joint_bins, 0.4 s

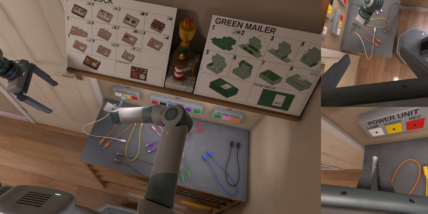R joints 95 6 -123 94 39 -42 135, 711 116 148, 58 37 -73, -6 -87 -48, 12. L joints 122 65 -94 113 123 -83 -20, 507 278 487, 12 -42 -90, -96 -29 1, 128. Torso joints 764. Base. Camera 81 -250 1285, 52 8 -85, 21 -98 4

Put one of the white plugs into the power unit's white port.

124 122 122 97 140 155 110 0 128 128 128 128 128 128 128 255 128 128 128 128
